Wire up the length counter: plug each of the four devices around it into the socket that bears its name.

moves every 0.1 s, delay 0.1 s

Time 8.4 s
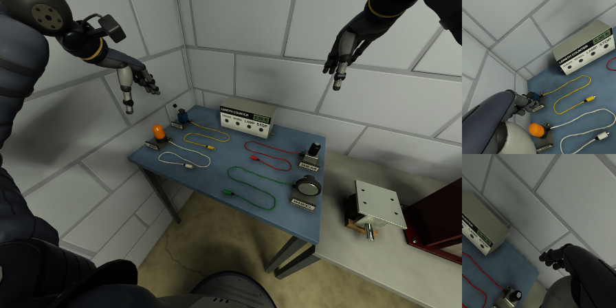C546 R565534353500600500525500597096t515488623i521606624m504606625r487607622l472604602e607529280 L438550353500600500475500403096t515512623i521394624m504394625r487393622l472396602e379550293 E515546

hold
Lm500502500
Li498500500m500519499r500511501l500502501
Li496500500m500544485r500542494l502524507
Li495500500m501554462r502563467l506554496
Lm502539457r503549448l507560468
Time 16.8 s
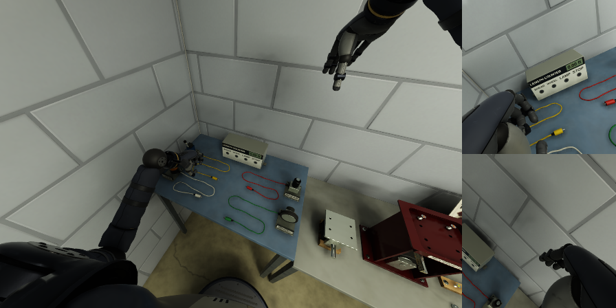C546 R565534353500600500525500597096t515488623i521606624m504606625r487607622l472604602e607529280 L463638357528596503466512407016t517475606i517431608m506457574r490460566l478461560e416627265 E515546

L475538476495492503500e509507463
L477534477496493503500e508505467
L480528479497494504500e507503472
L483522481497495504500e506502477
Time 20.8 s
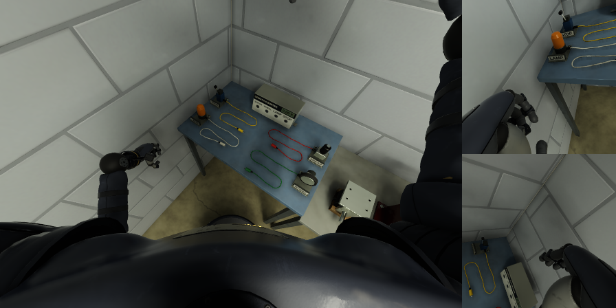C562 R532528370500600501500499600096t515488623i521606624m504606625r487607622l472604602e590524310 L419657327520598502509501400016t517475606i517431608m506457574r490460566l478461560e422625225 E500562

B549500500
B555500500
B555500500
B548500500
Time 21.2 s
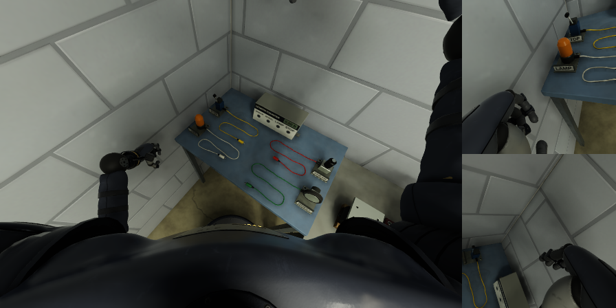C562 R532529370500600500500500600096t515488623i521606624m504606625r487607622l472604602e591523306 L419657326520598502509500400016t517475606i517431608m506457574r490460566l478461560e422625220 E500562

B535500500
L500498496 B519500500
B506500498
B500500490
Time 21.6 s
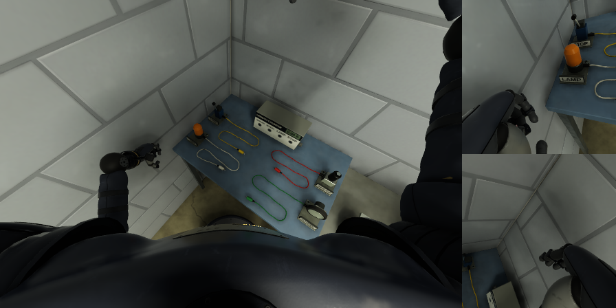C562 R532529370500600499500501600096t515488623i521606624m504606625r487607622l472604602e590523308 L419657326520598501509499400016t517475606i517431608m506457574r490460566l478461560e422625223 E500562

B499500477
R502500499 B499500464
R504502503 L502500503 B500500454
B500500445
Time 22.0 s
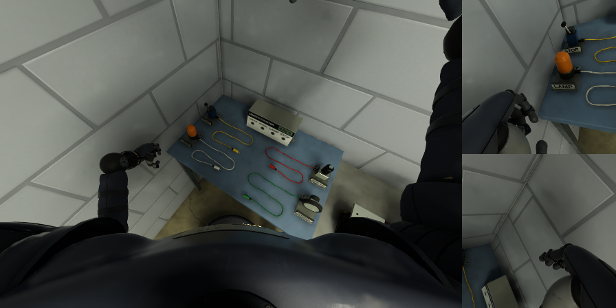C562 R532529370500600500500500600096t515488623i521606624m504606625r487607622l472604602e589523312 L419657327520598502509500400016t517475606i517431608m506457574r490460566l478461560e422625223 E500562

L502500500 B500500437
R501499497 B500500430
L501499499 B500500425
B500500422
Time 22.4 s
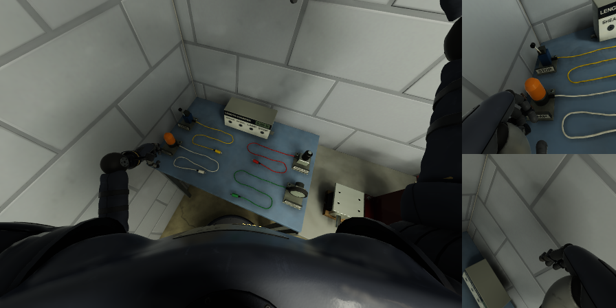C562 R532529370500600500500500600096t515488623i521606624m504606625r487607622l472604602e588524312 L419657327520598502509500400016t517475606i517431608m506457574r490460566l478461560e422625222 E500562

B500500421
B500500422
B500500425
B500500429
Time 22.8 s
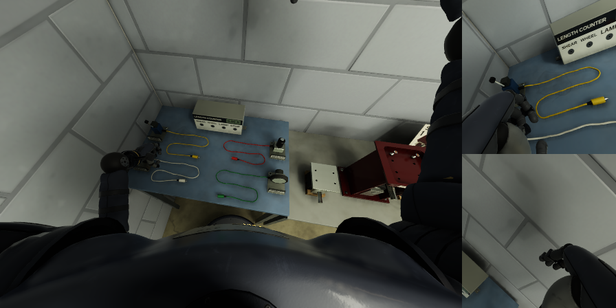C562 R532529370500600500500500600096t515488623i521606624m504606625r487607622l472604602e588524312 L419657327520598502509500400016t517475606i517431608m506457574r490460566l478461560e422625222 E500562

B500500435
B500500443
L499500500 B500500453
B500500463
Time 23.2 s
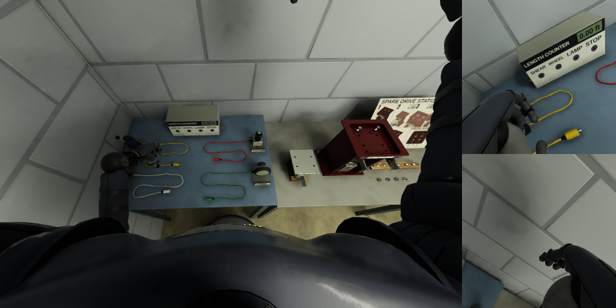C562 R532529370500600500500500600096t515488623i521606624m504606625r487607622l472604602e589524311 L419657327519598502509500400016t517475606i517431608m506457574r490460566l478461560e422625223 E500562

R498500500 L498500499 B500500474
B500500486
R497499500 L498500499
hold
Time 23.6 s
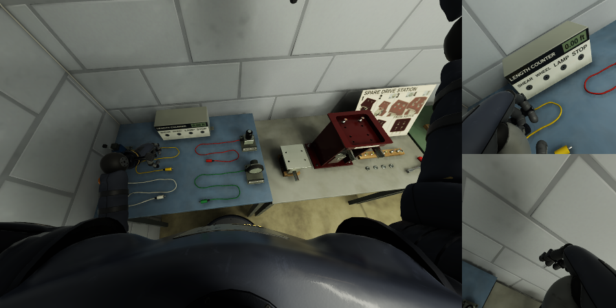C562 R532529370500600500500500600096t515488623i521606624m504606625r487607622l472604602e590524310 L419657327519598502509500400016t517475606i517431608m506457574r490460566l478461560e421625225 E500562

hold
hold
R501500500
hold
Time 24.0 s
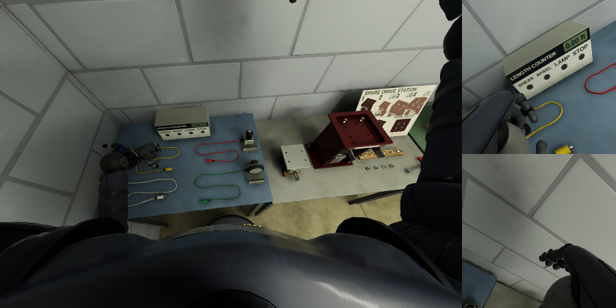C562 R532529370500600500500500600096t515488623i521606624m504606625r487607622l472604602e591523310 L419657326520598502509500400016t517475606i517431608m506457574r490460566l478461560e422625225 E500562

hold
hold
L499504499
L499508498
L499515497
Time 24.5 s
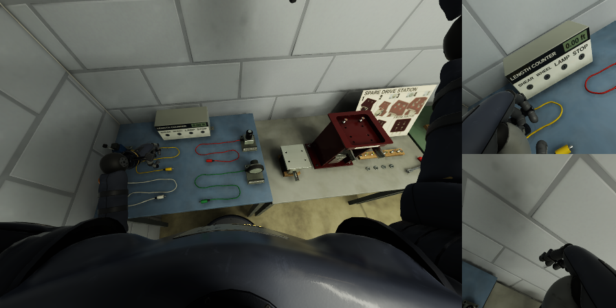C562 R532529370500600500500500600096t515488623i521606624m504606625r487607622l472604602e591523310 L419658326520598502509500400016t517475606i517431608m506457574r490460566l478461560e422625224 E500562

L499522497
L499530496500499500500
L498535496
L498532498
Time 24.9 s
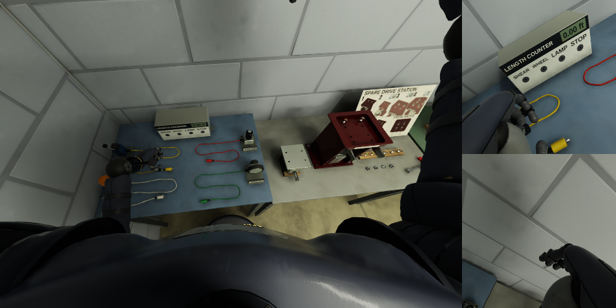C562 R532529370500600500500500600096t515488623i521606624m504606625r487607622l472604602e590523310 L418667325520598502510500400016t517475606i517431608m506457574r490460566l478461560e423625222 E500562

L499525499
L500516500
L500509500
L500504500
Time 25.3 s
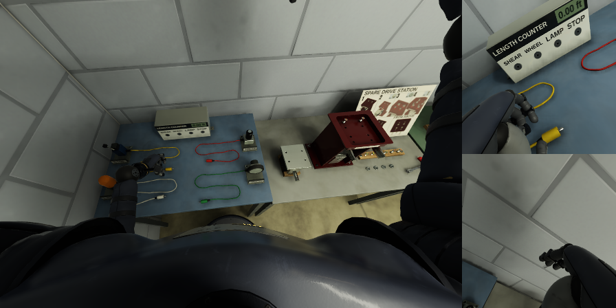C562 R532529370500600500500500600096t515488623i521606624m504606625r487607622l472604602e590523310 L418678324520598502510500400016t517475606i517431608m506457574r490460566l478461560e424625222 E500562

hold
hold
hold
L501505500t500498500i500502500
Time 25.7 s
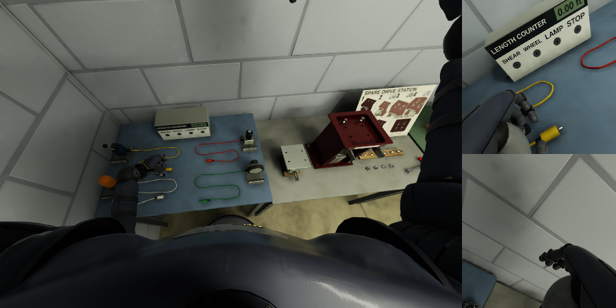C562 R532529370500600500500500600096t515488623i521606624m504606625r487607622l472604602e590523310 L418679324520598502510500400016t517475606i517431608m506457574r490460566l478461560e424625222 E500562

L502511500t501492498i501508497m500500498r500500498l501500498
L502516500t500497499i500503499m500500499r500500499l501500500
L502518500500499499500t501492497i501508497m500500498r500500498l500500498
L501515500t500503502i500497502m500500501r500500501l500500501
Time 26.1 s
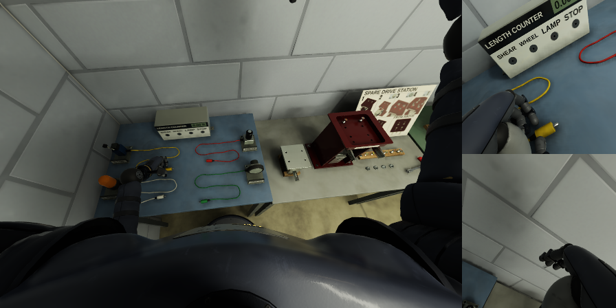C562 R532529370500600500500500600096t515488623i521606624m504606625r487607622l472604602e590523310 L418684324520598502510500400009t517470605i518436606m506457573r490460565l479461559e425625222 E500562

L500511500500500500500t500504502i499496502
Lt499506503
Lt499505503i499496502
Lt499506504i499496502
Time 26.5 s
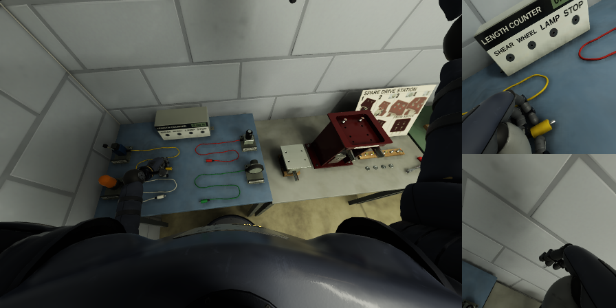C562 R532529370500600500500500600096t515488623i521606624m504606625r487607622l472604602e590523310 L418687325520598503510501401009t518469604i518435606m506457574r490460566l479461559e425626224 E500562

Lt499507504i499496502
Lt499507504i499496502
Lt499508504
Li499497502
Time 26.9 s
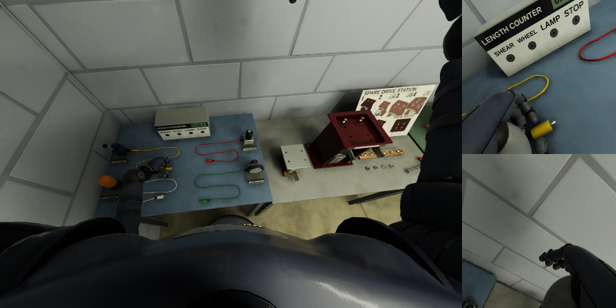C562 R532529370500600500500500600096t515488623i521606624m504606625r487607622l472604602e590523310 L418686326520598503511501401011t518471605i517433607m506457574r490460566l479461560e425626224 E500562

Lt498508504
L501505495t499502502i500502500
L501503495t500497500i501506498m500500497r500500497l500500498
L501503496t501492497i502511495l501500497e497498496
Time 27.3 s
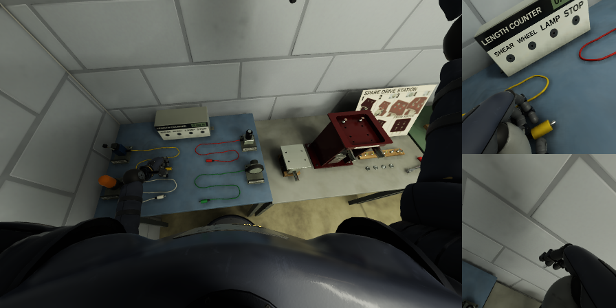C562 R532529370500600500500500600096t515488623i521606624m504606625r487607622l472604602e590523310 L419686325520598502510500401011t517471605i517434607m506457574r490460566l479461559e425626224 E500562

Lt501492497i502510496m500500497r500500497
Lt501493498i501507498m500500497r500500497l501499497
Lt501493499m500500497r500500497
Li501507498m500500497r500500497l500500498
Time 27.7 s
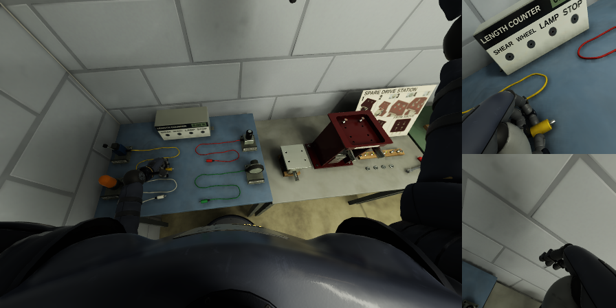C562 R532529370500600500500500600096t515488623i521606624m504606625r487607622l472604602e590523310 L419687324520598502510500401003t518466604i519441605m506457569r490460561l479460556e425625223 E500562

Lt500492498i501508498m500500497r500500497l500500498
L500501500t501491497i502509497m500500497l500500498
L500498499m500500497r500499498l500499498
L501493500m500499498l500499498
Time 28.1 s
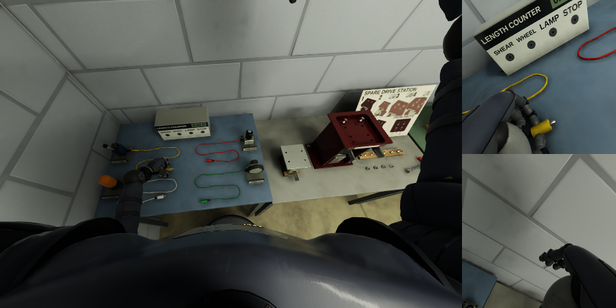C562 R532529370500600500500500600096t515488623i521606624m504606625r487607622l472604602e590523310 L419686324520598502510500401002t518466605i519441606m506457565r490460558l479460553e424625223 E500562

L502486501500497500500t501493497i501507497m500499498r500499499
L504480503499494499500t500496498i499504498r500499499l500499499e503501498
L507477504498490498500t500497499i499503499m500499499e503501500
L510476506498486498500r499499499e506502502
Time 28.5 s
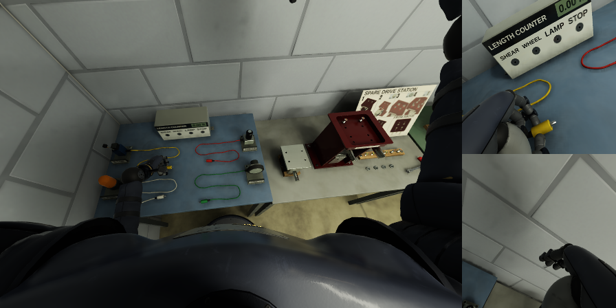C562 R532529370500600500500500600096t515488623i521606624m504606625r487607622l472604602e590523310 L420680325521598502517499401003t518466606i518440607m506456563r490459557l478459551e426625222 E500562

L512476508498483497500i501504498r499499499e509502504
L512478509498482497500t501496498i501505498r499499499e508503507
L514480509498482497500t501495497i501506497e507503509
L516483509497482496500t501496498i501505498e506503511
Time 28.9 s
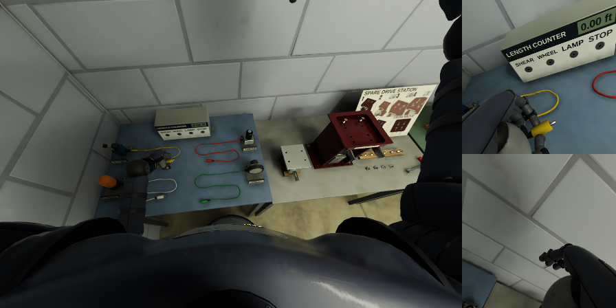C562 R532529370500600500500500600096t515488623i521606624m504606625r487607622l472604602e590523310 L425670328524597505540495409004t518466606i518440607m506455563r490458556l478458551e429626223 E500562

L518487510497481496500t501495497i501505497r500499500e506503515
L520493511497481497500t500494497i501506497e507503517
L522497512498481497500t500493497i501507496e508503519
L524499513498481497500t501492496i502508496e508503520
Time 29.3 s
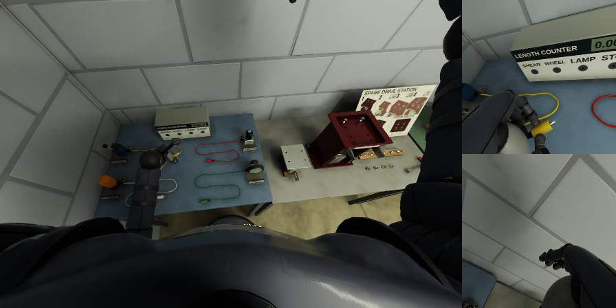C562 R532529370500600500500500600096t515488623i521606624m504606625r487607622l472604602e590523310 L433666333527596508564489424004t518466605i518441607m506455563r490457556l478458551e432628229 E500562

L524500512497482496500t501491496i502509496e508503523
L524500512497482496500t501492496i501508496e507502525
L524500512497481497500t501491496i501509495e507500526
L523500513497481497500t501492497i501508496e507499528
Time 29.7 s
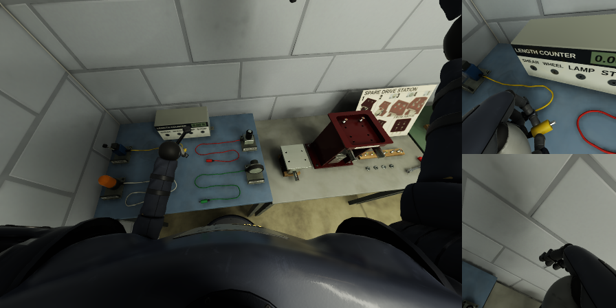C562 R532529370500600500500500600096t515488623i521606624m504606625r487607622l472604602e590523310 L444665338528595512582483445003t518466605i518441607m506455563r490457556l478458551e435629238 E500562

L523500513498482497500t501493497i501507497e507498528
L524501512498482496500t501492496i501508496e507497529
L523503513497481496500t501495498i501505498e508496530
L521506514497481496500t501496498i501504498e508494531
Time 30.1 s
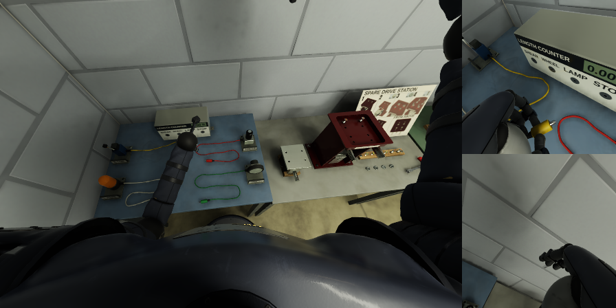C562 R532529370500600500500500600096t515488623i521606624m504606625r487607622l472604602e590523310 L454666344529594517593477470003t518466606i518441607m506455563r490457556l478458551e438628250 E500562

L518511515497482497500t501497499e507493531
L516516515497482497500t500497499e508492530
L513517515498483497500e514492525
L511516514499486497500t500495498e518492520
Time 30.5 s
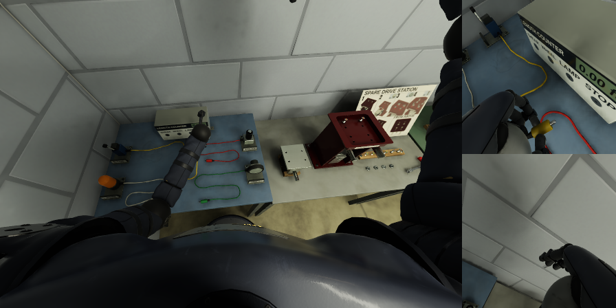C562 R532529370500600500500500600096t515488623i521606624m504606625r487607622l472604602e590523310 L462671350528594521596472497004t518467606i519441607m506455563r490457556l478458551e442625264 E500562

L507512510499490498500t501494497i501506497
L504507505499494499500t501493496i501507496
L502503502499497499500t501494497i501506497
L500501501500499500500t500497499i500504499
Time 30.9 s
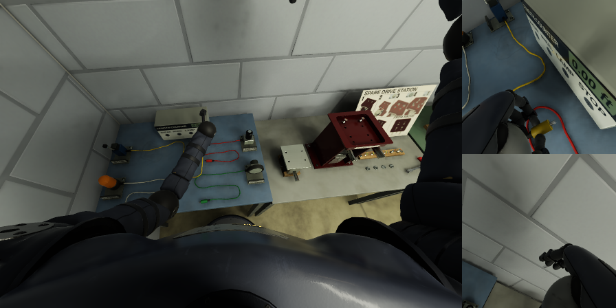C562 R532529370500600500500500600096t515488623i521606624m504606625r487607622l472604602e590523310 L464676354527594523595470510004t518466606i518441607m506455563r490457556l478458551e448623270 E500562

L500500500
Li501504498
hold
L500499501
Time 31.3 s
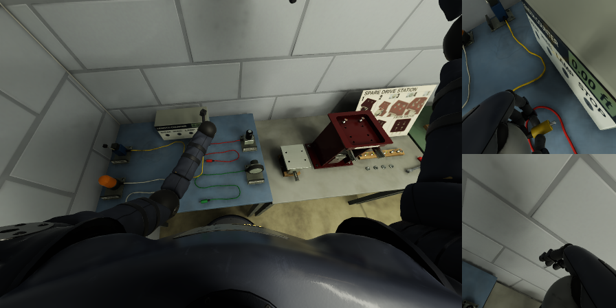C562 R532529370500600500500500600096t515488623i521606624m504606625r487607622l472604602e590523310 L464676354527594523595470511004t517467606i518441607m506455563r490457556l478458551e448622270 E500562

L499500509500499500500
L498500519e498491520
L497500526499498500500e496486529
L496500528499498500500t501496498e499484530
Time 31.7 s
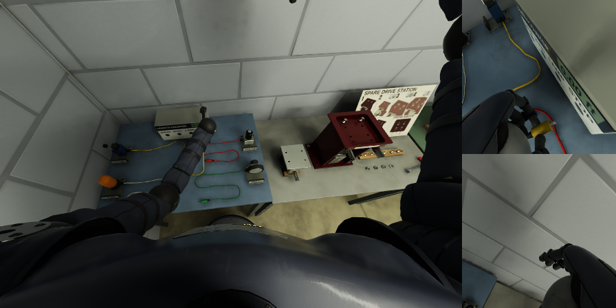C562 R532529370500600500500500600096t515488623i521606624m504606625r487607622l472604602e590523310 L464676360526594523595470512004t517467606i519441607m506455563r490457556l478458551e448621275 E500562

L497499523499498499500e502485524
L499499515500498499500t501494497i501505497e501488517
L500499510500498500500t500496498i500504498e499491513
L499499506500498500500e499493510
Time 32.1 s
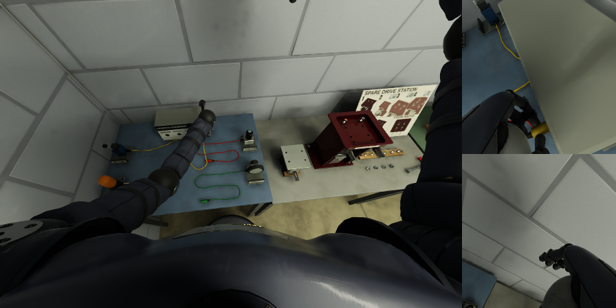C562 R532529370500600500500500600096t515488623i521606624m504606625r487607622l472604602e590523310 L463676368526594523594470515004t518466606i519441607m506455563r490457556l478458551e448614285 E500562

L499498505t501496498e499495506
Lt502495498i501506498
L499499503500500500500t502494498i501507497
Lt502493497i501508496
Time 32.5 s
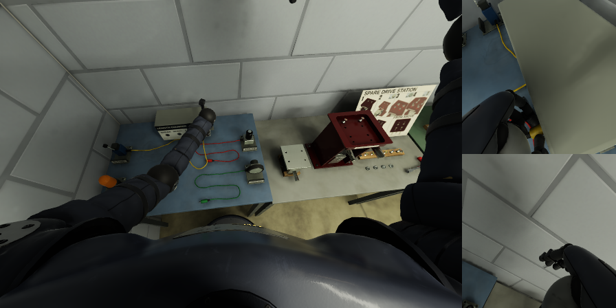C562 R532529370500600500500500600096t515488623i521606624m504606625r487607622l472604602e590523310 L463676370526594523594470517004t517466606i518440607m506455563r490457556l478458551e448612288 E500562

Lt502489495i502511494m500500501
L500499504500499500500t504479487i504519486m500501502r500501501l501500501
L500499506500498499500t506470478i507526478
L500498508499498499500m500500499
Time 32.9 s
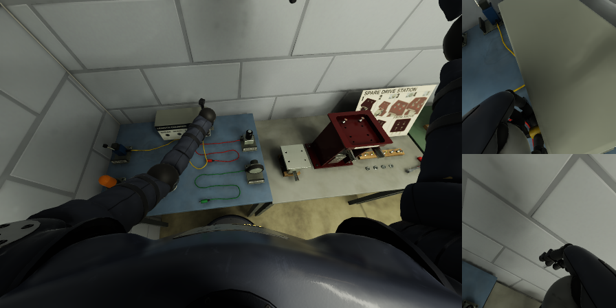C562 R532529370500600500500500600096t515488623i521606624m504606625r487607622l472604602e590524310 L463676370526594523594470518002t516465605i519441606m506456564r490458557l478458551e448612289 E500562

L500498510499497499500i507527478r500499499l500500499e501491512
L500498511499497499500t507472480i507528478e500489514
L499497512500497499500e501488513
L499497512500497499500e502488512
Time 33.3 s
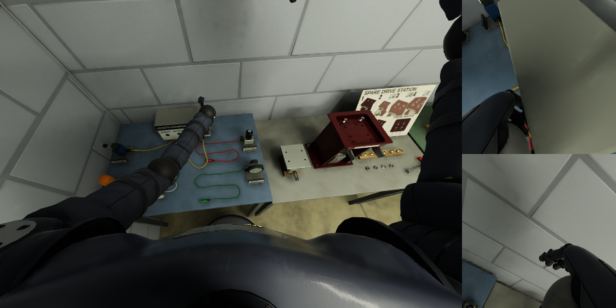C562 R532528370500600500500500600096t515488623i521606624m504606625r487607622l472604602e590523310 L463676372526594522592469523000t515463604i518440607m506455563r490457556l478458551e448609292 E500562

L499496513e501489512
L499496512500499500500
hold
hold
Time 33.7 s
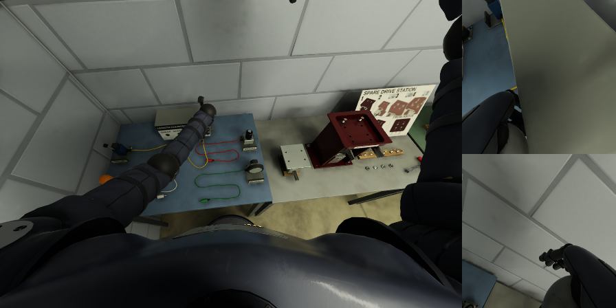C562 R532528370500600500500500600096t515488623i521606624m504606625r487607622l472604602e590524311 L464676373526594522591469527000t514462604i518439607m506455563r490457556l478458551e449607296 E500562

hold
L498497507502504500500
L498498502503507501500
L497499498503508502500
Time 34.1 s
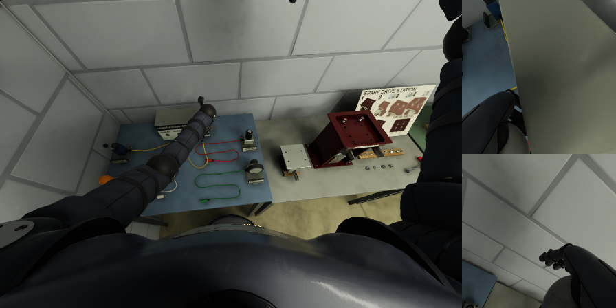C562 R532529370500600500500500600096t515488623i521606624m504606625r487607622l472604602e590523311 L463676373526594523592469524000t514462604i518439607m506455563r490457556l478458551e448607295 E500562

L497500495502507502500
L498500495501505501500
Lt506473479
hold
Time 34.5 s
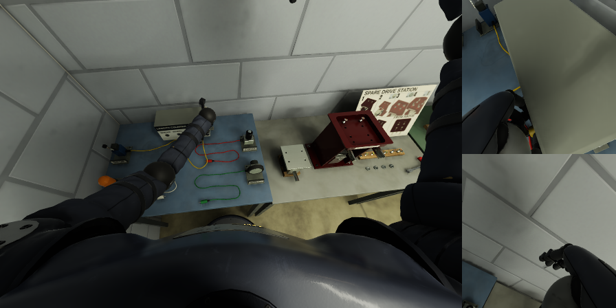C562 R532529370500600500500500600096t515488623i521606624m504606625r487607622l472604602e590523309 L463676371526594524594470515000t517462604i518440607m506455563r490457556l478458551e445611289 E500562

hold
L499500498t502485491i503517491
L499500499t501500500i500501500
L499500500t500501500i499499500
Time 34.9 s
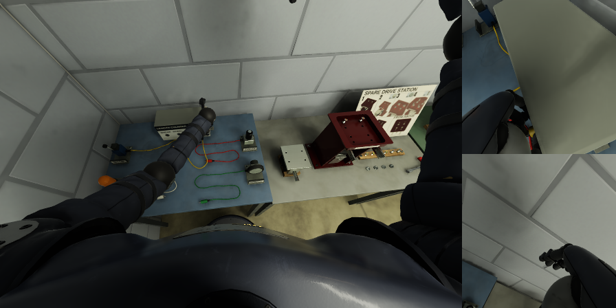C562 R532529370500600500500500600096t515488623i521606624m504606625r487607622l472604602e590523310 L463676371526594523594470515001t516463605i519440607m506455563r490457556l478458551e445611289 E500562

L500500501t500502500i499498499
L500500502t500503500i499497499
L500499503t500499499i500501499
L500496501t500508501i499494500m500501503r500501502l500501502
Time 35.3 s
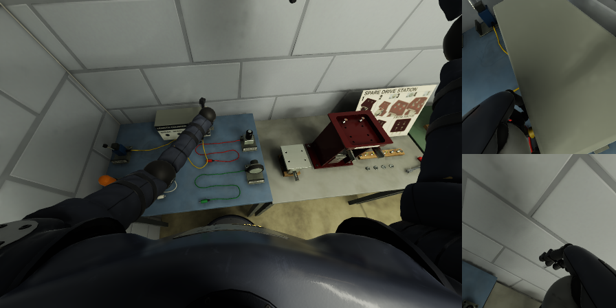C562 R532529370500600500500500600096t515488623i521606624m504606625r487607622l472604602e590523310 L463676372526594523594470515006t516467605i518436607m506455563r490457556l478458551e446611290 E500562

L499492496t500508502m500501507r500503504l500501503
L496486491500501500500i499495501m500502507r500502506l501503504
L492480486500503501500t501503500m500500506r500501505l501501505
L488475482501506501500m500500505r500500504
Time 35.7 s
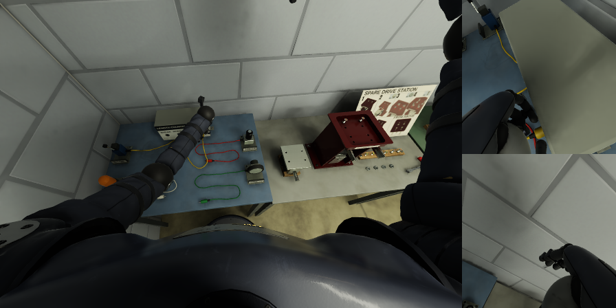C562 R532529370500600500500500600096t515488623i521606624m504606625r487607622l472604602e590523310 L462671370526594523594470514015t516474607i517431607m506457570r490460561l478461555e444612288 E500562

L484474478501510502500l500500503e468511480
L479474475501514503500r500500502
L476475473502517503500r500500502l500500502
L474475473502518503500
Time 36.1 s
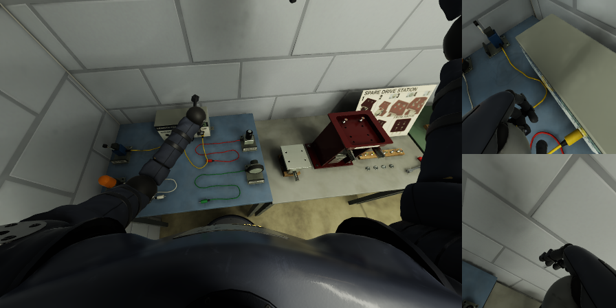C562 R532529370500600500500500600096t515488623i521606624m504606625r487607622l472604602e590523310 L454660360527594521596473498016t517475606i517431608m506457574r490460565l478461558e431616280 E500562

L475476473502519503500
L477478476502517503500
L480481479502515503500
L486486485501511502500
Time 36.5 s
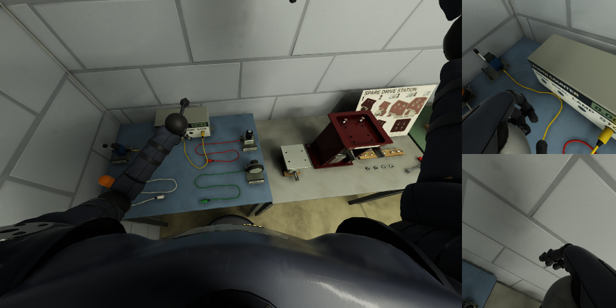C562 R532529370500600500500500600096t515488623i521606624m504606625r487607622l472604602e591523310 L444650349527595517593478472016t517475606i517431608m506457574r490460566l478461560e413617269 E500562

L492491491500506501500
L496496496
L499499499500501500500
hold
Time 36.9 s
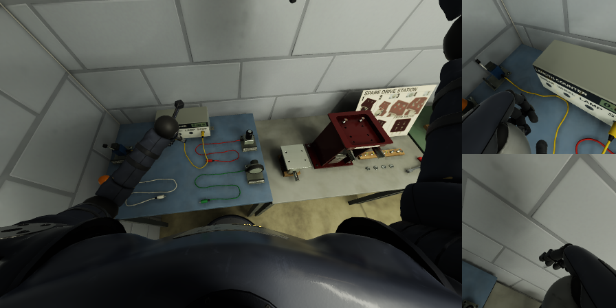C562 R532529370500600500500500600096t515488623i521606624m504606625r487607622l472604602e590523310 L440647345527595515591480464016t517475606i517431608m506457574r490460566l478461560e406615264 E500562

hold
hold
L501501499500501499500
L503505497499504498500
L506510493497507497500e501504490
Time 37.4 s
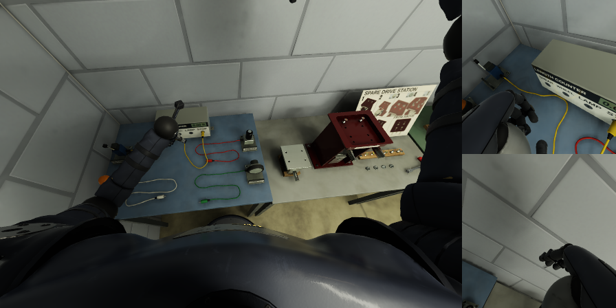C562 R532529370500600500500500600096t515488623i521606624m504606625r487607622l472604602e590523310 L441647345529595515590479462016t517475606i517431608m506457574r490460566l478461560e406615264 E500562

L508515488497511496500e504508482
L510519483497515494500e505511475
L511522479497518492500e506511469
L510523476498520492500e507511463
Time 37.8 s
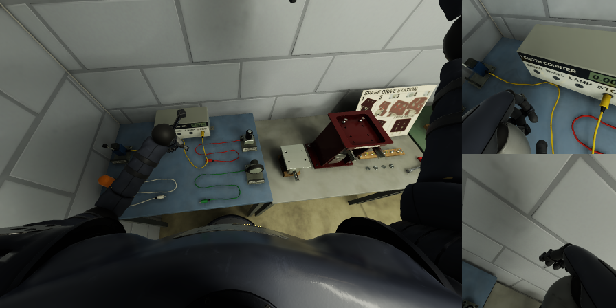C562 R532529370500600500500500600096t515488623i521606624m504606625r487607622l472604602e590523310 L445654339537593504580470448016t517475606i517431608m506457574r490460566l478461560e406618257 E500562

L507524473500521492500e508509457
L503523470503521493500e508507452
L498521468505520494500e509504448
L491520466507519496500e509501446
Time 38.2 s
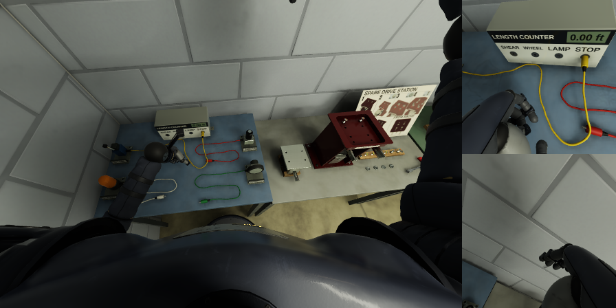C562 R532529370500600500500500600096t515488623i521606624m504606625r487607622l472604602e590523310 L448664326547588492556463426016t517475606i517431608m506457574r490460566l478461560e410622239 E500562

L485518464509517499500e509496445
L479516464510515502500e510492445
L474513464511513505500e510488448
L469511464511511507500e509484451
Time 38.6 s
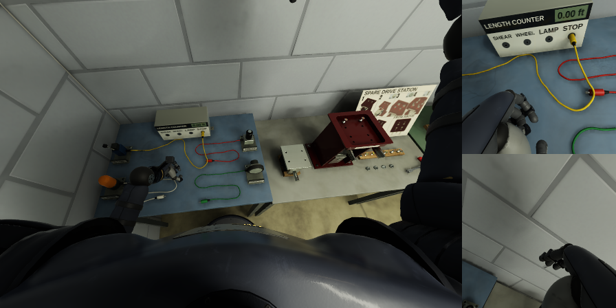C562 R532529370500600500500500600096t515488623i521606624m504606625r487607622l472604602e590523310 L440671311545589492536474410016t517475606i517431608m506457574r490460566l478461560e414620216 E500562

L467507465510509510500e508482455
L467504467509508511500e508482461
L469503470507506511500e508483467
L472501474505505511500e506484473
